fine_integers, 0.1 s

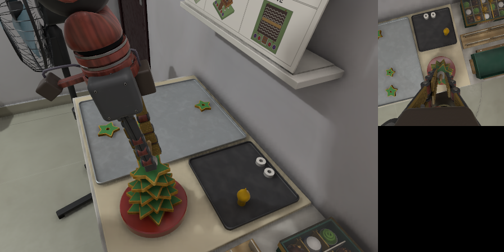R 587 -110 174, 20 -4 -98, -19 -98 0, 20. Camera 518 -402 497, 34 68 -65, 91 -41 4
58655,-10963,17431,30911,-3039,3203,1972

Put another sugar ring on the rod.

58632,-10936,16605,30904,-3039,3251,3185
